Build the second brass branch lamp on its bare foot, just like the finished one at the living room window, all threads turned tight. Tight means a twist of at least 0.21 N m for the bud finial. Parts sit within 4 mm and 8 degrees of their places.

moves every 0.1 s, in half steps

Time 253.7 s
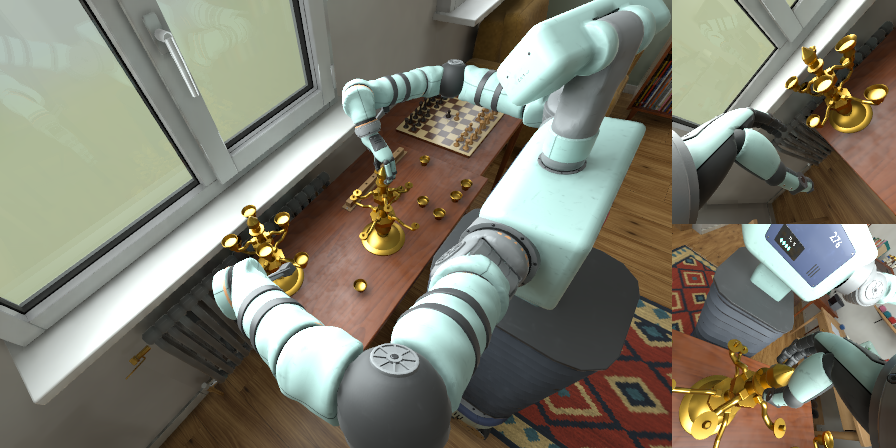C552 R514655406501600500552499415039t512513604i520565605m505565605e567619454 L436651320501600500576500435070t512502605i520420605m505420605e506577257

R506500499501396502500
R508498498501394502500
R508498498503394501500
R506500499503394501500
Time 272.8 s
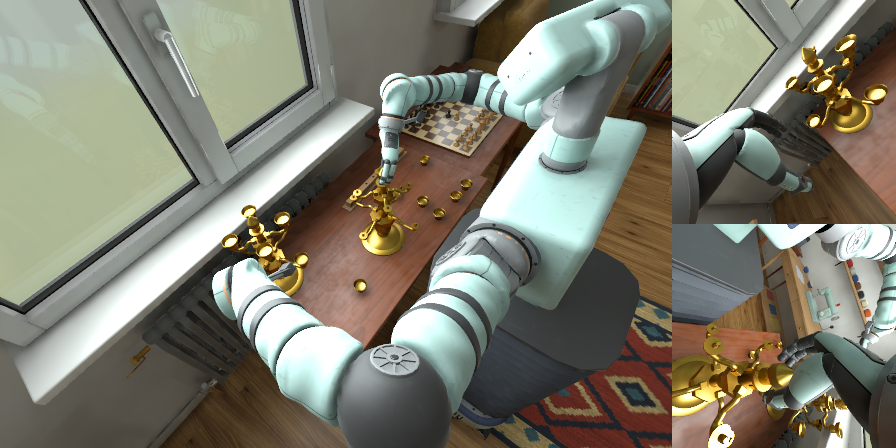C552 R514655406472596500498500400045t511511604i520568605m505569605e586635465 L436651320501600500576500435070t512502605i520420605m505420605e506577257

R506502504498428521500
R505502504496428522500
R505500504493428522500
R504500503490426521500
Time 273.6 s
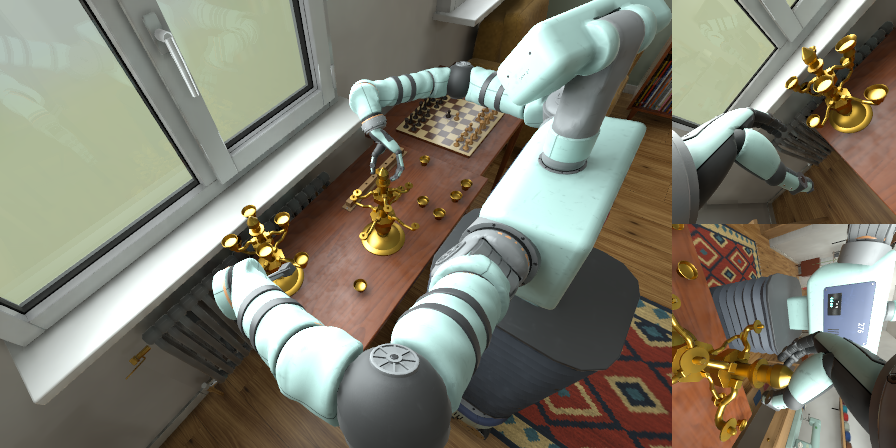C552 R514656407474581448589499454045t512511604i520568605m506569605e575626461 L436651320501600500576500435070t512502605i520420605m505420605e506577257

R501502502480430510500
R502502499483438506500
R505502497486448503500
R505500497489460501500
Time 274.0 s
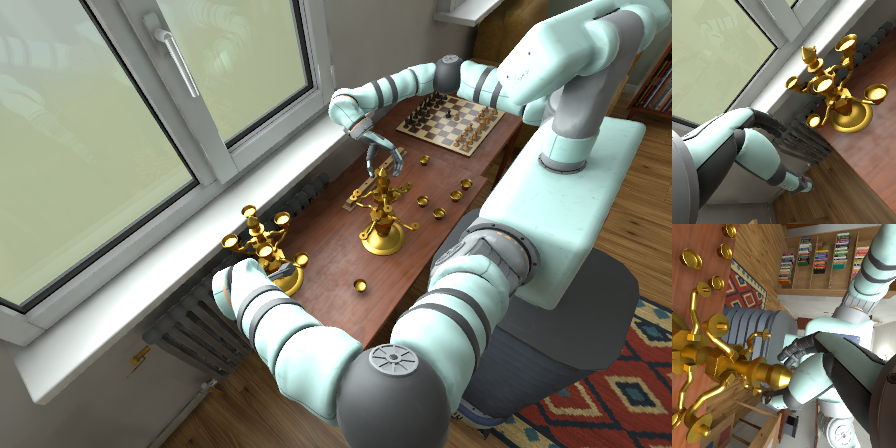C552 R514656407498572431600499496045t512511604i520568605m506569605e565617453 L436651320501600500576500435070t512502605i520420605m505420605e506577257

R508500498492474502500
R510500497496486502500
R510502497
R510502497500498500500
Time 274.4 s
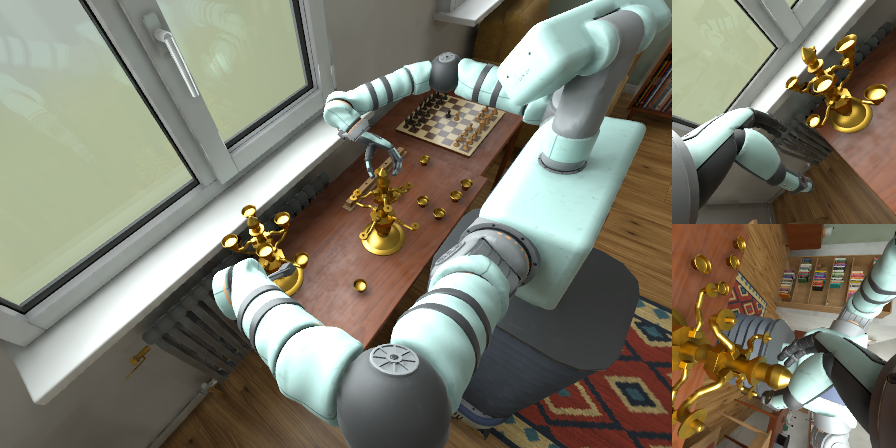C552 R514655407504571429600500506045t512511604i520568605m506569605e561613449 L436651320501600500576500435070t512502605i520420605m505420605e506577257

hold
hold
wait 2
R509502495
hold
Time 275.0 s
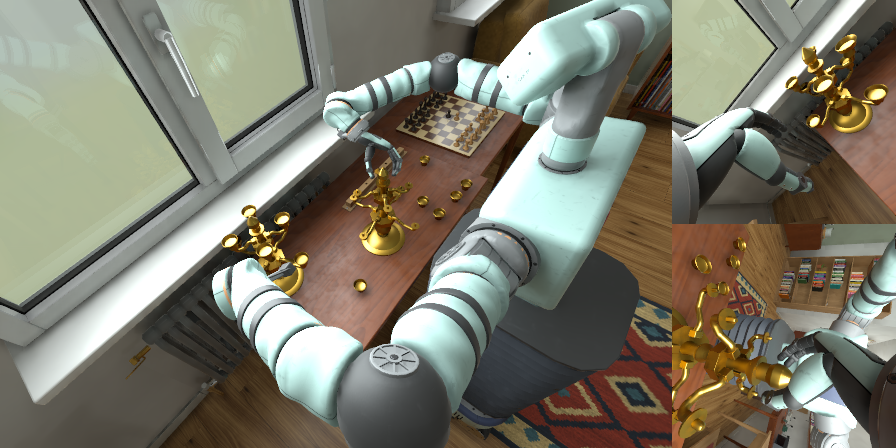C552 R514656407505571429600500506045t512511604i520568605m506569605e561613449 L436651320501600500576500435070t512502605i520420605m505420605e506577257

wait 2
Rt501506500i500495500m500495500
hold
Ri500495500m500495500
Rt500504500i500495500m500495500
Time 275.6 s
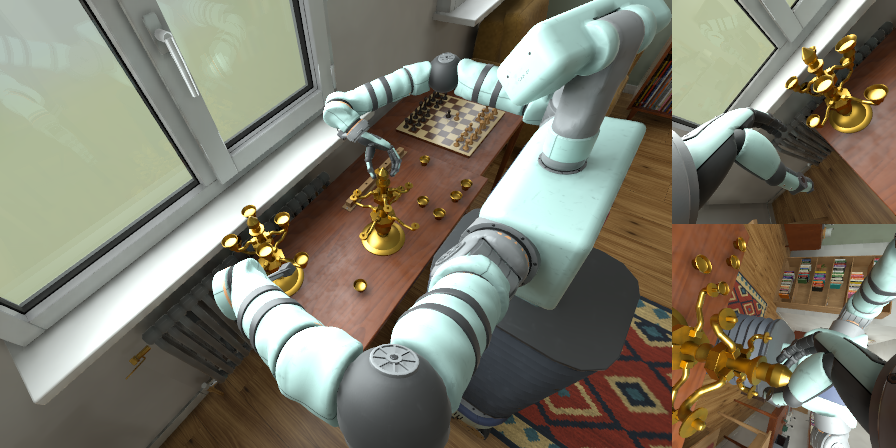C552 R514656407504571429600500506036t513516604i520564605m506564605e561613449 L436651320501600500576500435070t512502605i520420605m505420605e506577257

Rt500503500i500494500m500495500
Rt500503500i500495500m500495500
Rt500503500i500494500m500495500
Rt500503500i500499500m500495500
Rt500504499i499496499m500498499
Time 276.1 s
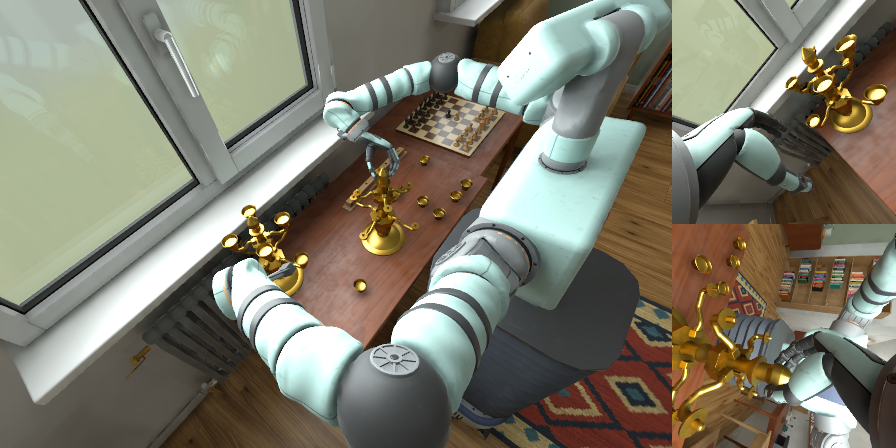C552 R514656407504571429600500506025t513520604i520557605m505558605e561613449 L436651320501600500576500435070t512502605i520420605m505420605e506577257

Rt501517496i498491497m499492497
Rt503529490i498485495m499487494
Rt503531488i498483495m499485494
R511500495500506500500t504531487i498482494m500484493
R512500496500516500500
R512500496500522500500
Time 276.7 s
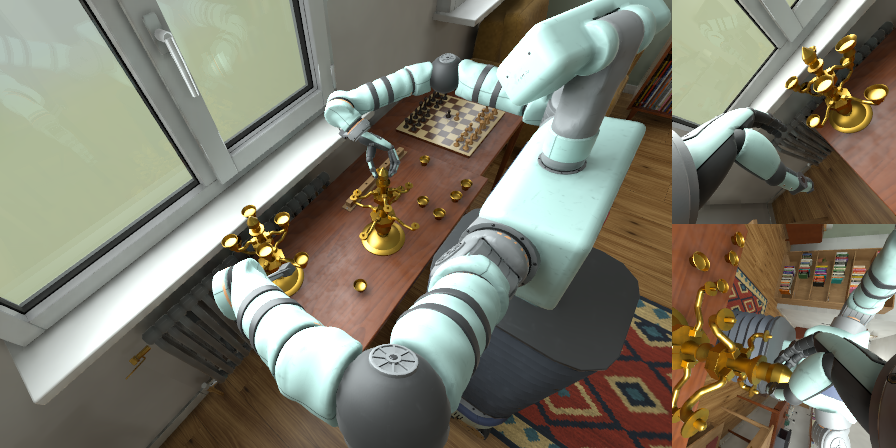C552 R514656407500571429600500500023t513521604i521557605m506557605e563615451 L436651320501600500576500435070t512502605i520420605m505420605e506577257

R512500496500528500500e514538513
R510500497500532500500
R508500498498534501500
R508500498498534501500
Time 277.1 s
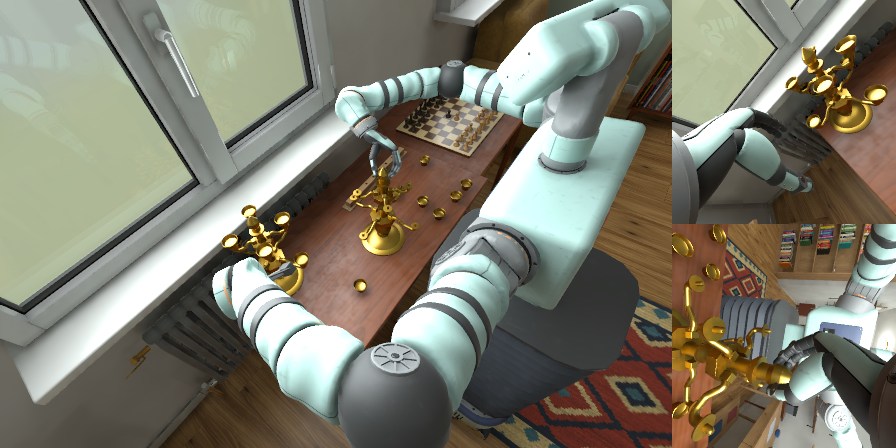C552 R514656407484571431598500478023t511521604i522555605m507557604e570623457 L436651320501600500576500435070t512502605i520420605m505420605e506577257

R507500496500534500500t507532486
R505498497500534500500
R505498497498532501500
R505498497498534501500
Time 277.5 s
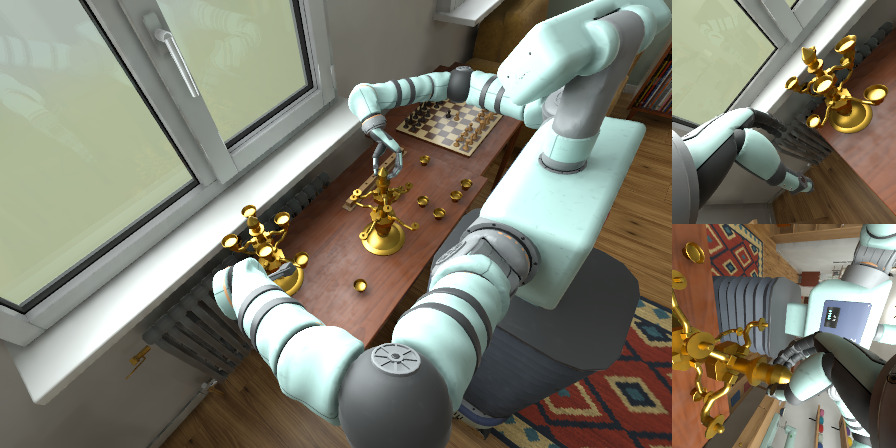C552 R514656406469571437589500455023t511520604i522555605m507557604e577630461 L436651320501600500576500435070t512502605i520420605m505420605e506577257

R505498497498534501500
R505498497499534503500
R505498497499534503500t509533486m498485495
R505498497500532500500
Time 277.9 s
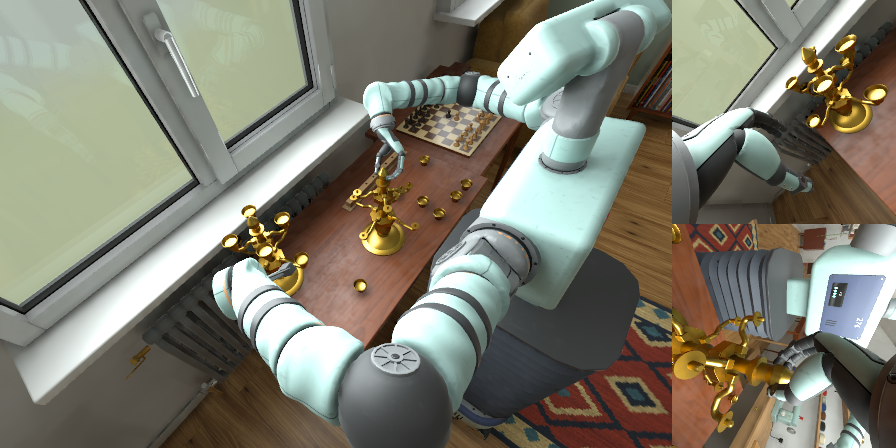C552 R514656406454571447576500435023t510520604i522555605m507556604e585636464 L436651320501600500576500435070t512502605i520420605m505420605e506577257

R506498499500526500500
R505498502499518503500
R505498502499510503500t511533486
hold
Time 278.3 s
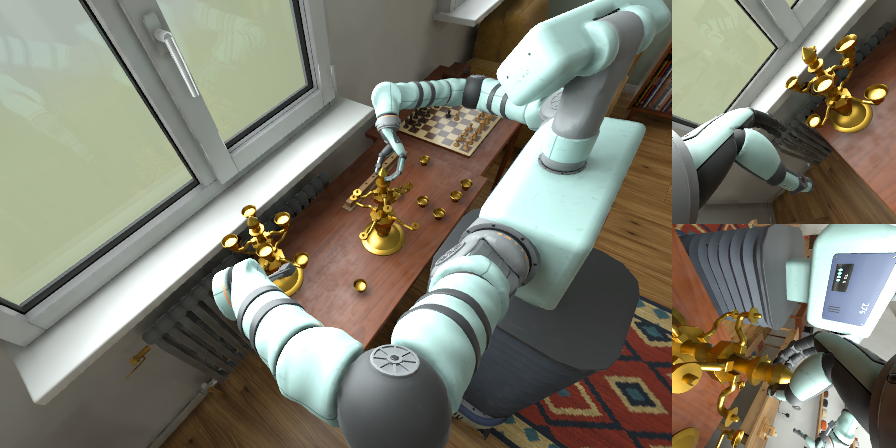C552 R514656406447571453567500425022t510521604i522555605m506556604e589639465 L436651320501600500576500435070t512502605i520420605m505420605e506577257

hold
R505496502500512500500t512533485
R507496501500522500500
R507498501501526502500
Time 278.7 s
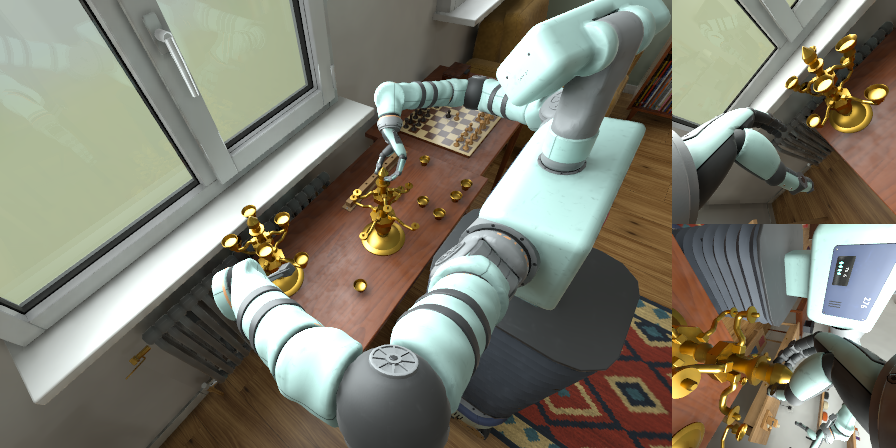C552 R514656406444571457561499421022t510521604i522555605m506556604e591640466 L436651320501600500576500435070t512502605i520420605m505420605e506577257

R507498501501524502500
Rt513533485m498486494
hold
hold
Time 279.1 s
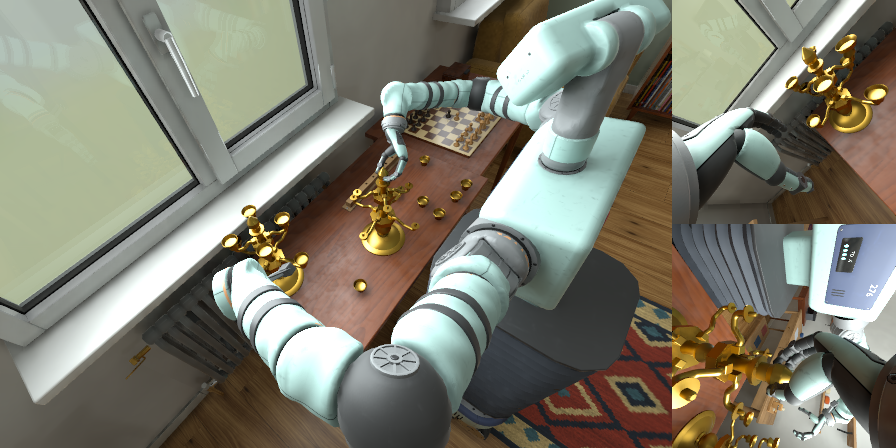C552 R514656406440571463553500415022t511521604i522555605m505556605e593642466 L436651320501600500576500435070t512502605i520420605m505420605e506577257

hold
Rt507518495i497491498m500493498
Rt499500500i500499500m501500500
Rt500499500i500501500m500501500
Rt500499500i500501500m500501500
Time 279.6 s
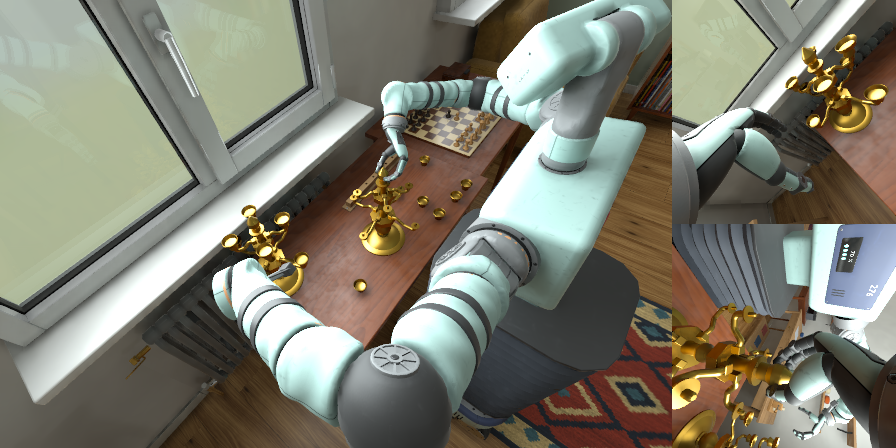C552 R514656406440571463553500415026t510519605i523557605m506558605e593642466 L436651320501600500576500435070t512502605i520420605m505420605e506577257

R504498500500502500500t501498500i500502500m500501500
Rt501498500i500502500m500502500
Rt501492499i500509499m500509499
Rt501492500i498510500m500511500
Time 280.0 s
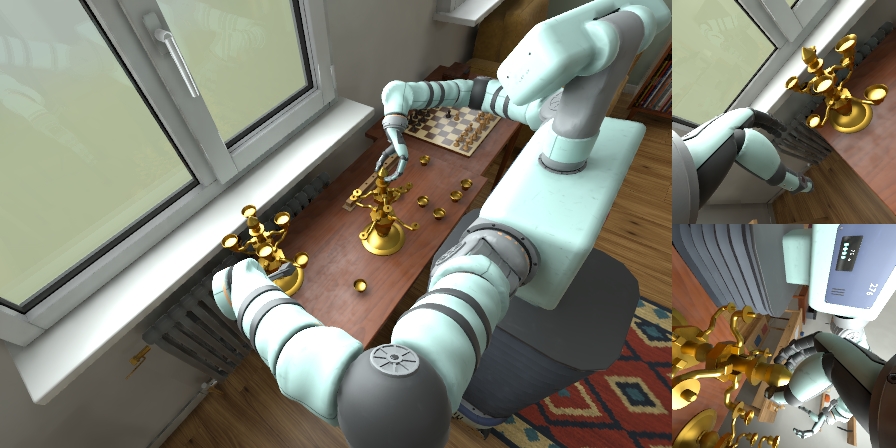C552 R514655406440571464552500415033t511516604i523561605m505561605e594642466 L436651320501600500576500435070t512502605i520420605m505420605e506577257

R504500500t501494500i498507500m500507500
Rt501498500m500502500
Rt501500500i499500500m500499500
hold
R511490503
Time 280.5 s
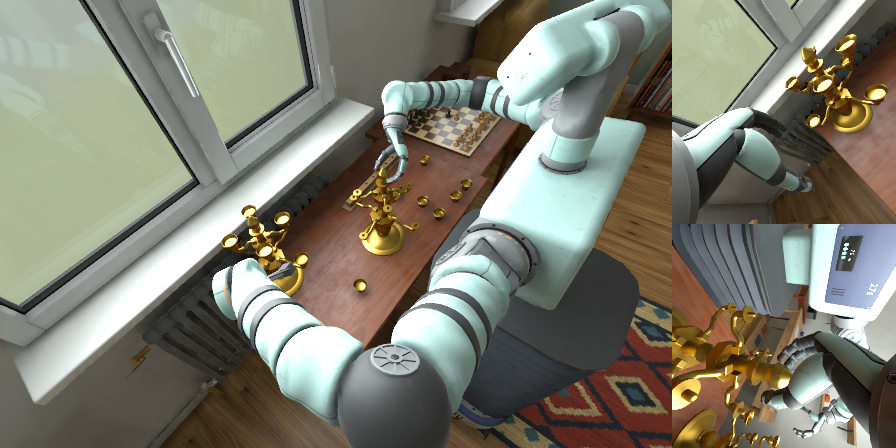C552 R514655406440571464552500415044t512511604i520567605m505568605e594642466 L436651320501600500576500435070t512502605i520420605m505420605e506577257

R524476512
R533468517500498500500
R531468516
R521478510
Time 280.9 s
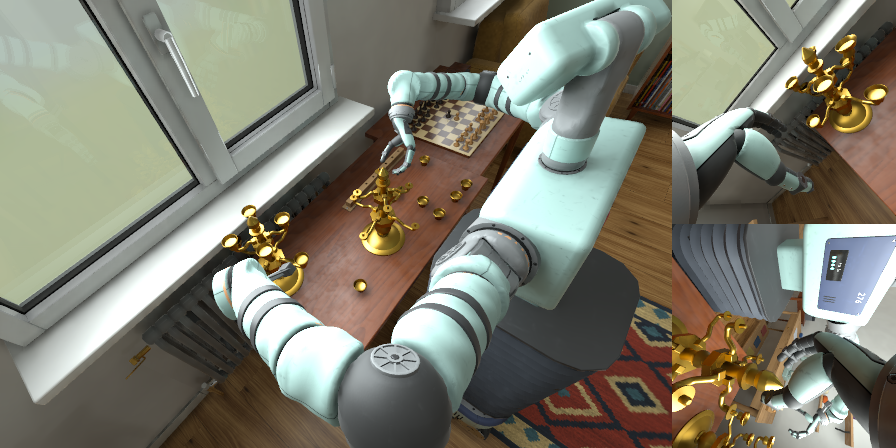C552 R520650409440571463553500415044t513511604i520567605m505567605e598638469 L436651320501600500576500435070t512502605i520420605m505420605e506577257

R511490503
hold
hold
R504500500
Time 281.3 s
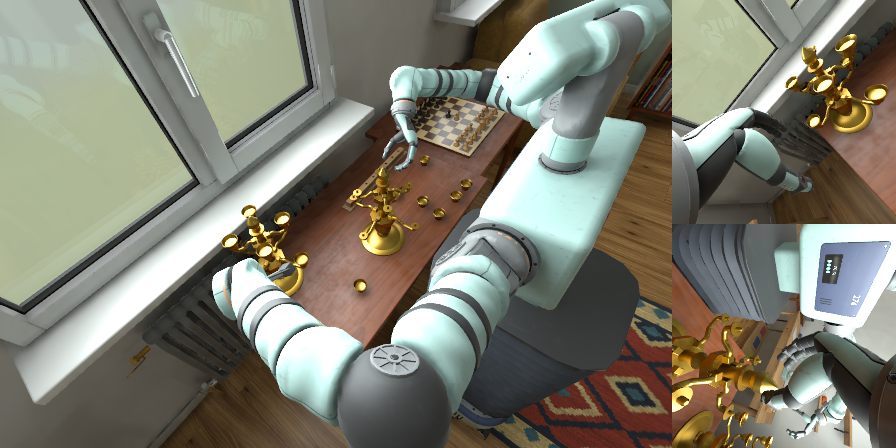C552 R520648410440571463553500415044t513511604i520567605m505567605e598638469 L436651320501600500576500435070t512502605i520420605m505420605e506578257

hold
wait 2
R517510511504500498500t500495500i500506500m500506500
R533524526505500493500t500493500i500507500m500507500
R551542541509498486500t500494500e528502506
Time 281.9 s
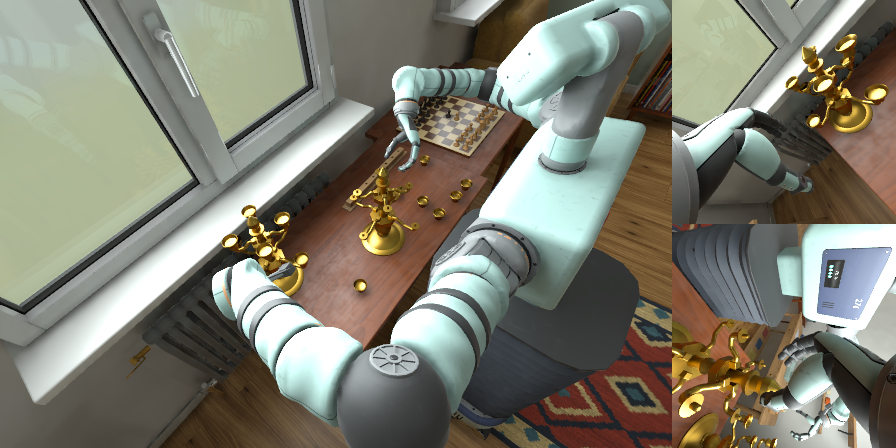C552 R524651413442573465553501415052t512507604i520572605m505572605e602637470 L436651320501600500576500435070t512502605i520420605m505420605e506577257

R562560551511498481500
R564576550515498477500
R561588548518498473500
R555596541520496469500
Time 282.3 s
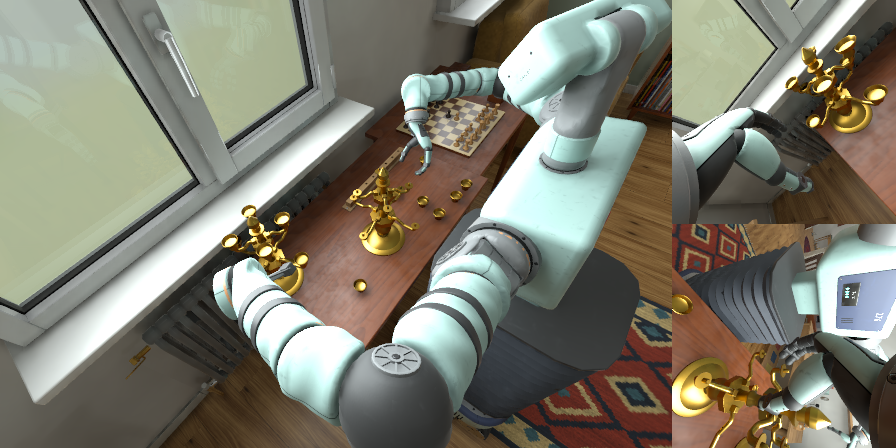C552 R537667424456585472554500416057t512504604i520574605m505574605e613637472 L436651320501600500576500435070t512502605i520420605m505420605e506577257

R548602536522496468500
R542606533522496468500
R538608530522496468500
R534608527523498470500
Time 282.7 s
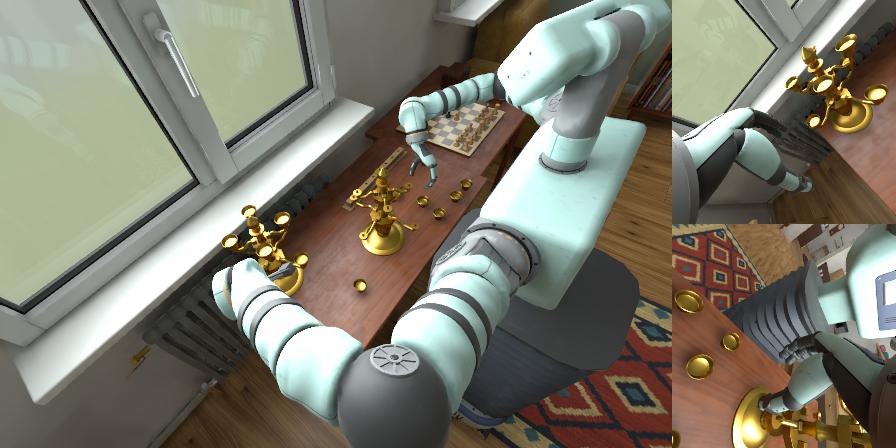C552 R546691431478596484557500418058t512504604i520574605m505574605e612639471 L436651320501600500576500435070t512502605i520420605m505420605e506578257

R529604526521498471500
R523590522518498477500
R519574519514498484500
R514552513510498488500
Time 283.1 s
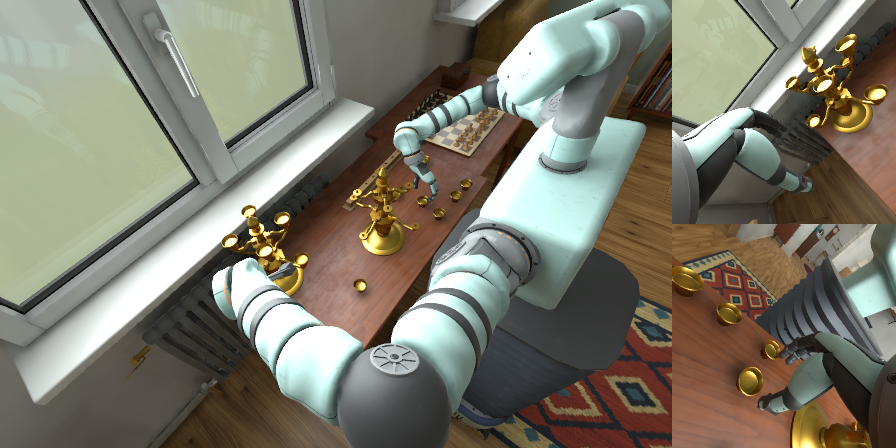C552 R552712437496600497558499419058t512504604i520574605m505574605e606644469 L436651320501600500576500435070t512502605i520420605m505420605e506577257

R511534508507500492500
R506516504
R505504502
R504500500
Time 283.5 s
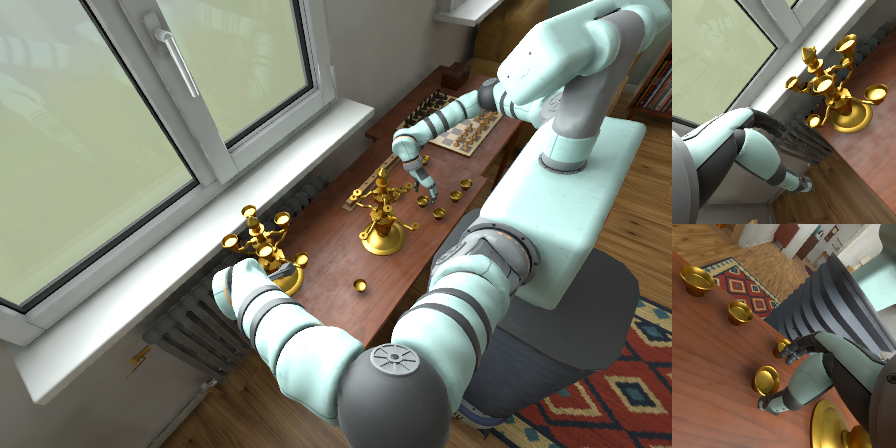C552 R553716439500600500558500419058t512504604i520574605m505574605e605645468 L436651320501600500576500435070t512502605i520420605m505420605e506577257

hold
hold
R502514499t500504500i500498500m500499500
R502528499t501512500i499494500m500495500
